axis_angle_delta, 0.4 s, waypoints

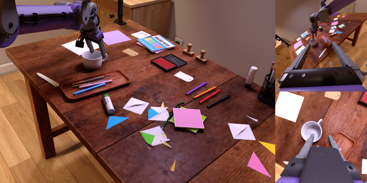R 728 -348 94, 45 -7 -89, -37 -92 -11, 49. L 511 4 322, 25 -89 -38, -96 -16 -25, 80. Camera -256 -573 621, 81 4 -58, 9 -99 6

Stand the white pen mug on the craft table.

right position: -2.9 0.5 7.4; rotation: -0.24 0.89 0.39 0.1; gripper: 8.0
left position: 0.0 0.0 0.0
